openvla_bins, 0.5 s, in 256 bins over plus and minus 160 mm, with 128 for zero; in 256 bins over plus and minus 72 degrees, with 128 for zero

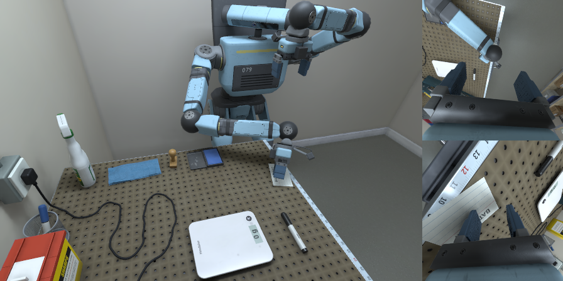R 265 133 875, -18 98 4, -23 0 -97, 51. L 272 -239 777, -2 81 59, 97 -13 21, 94. Camera 651, 2 -81 -59

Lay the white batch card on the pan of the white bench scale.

148 122 136 128 142 139 139 128 128 128 128 128 128 255
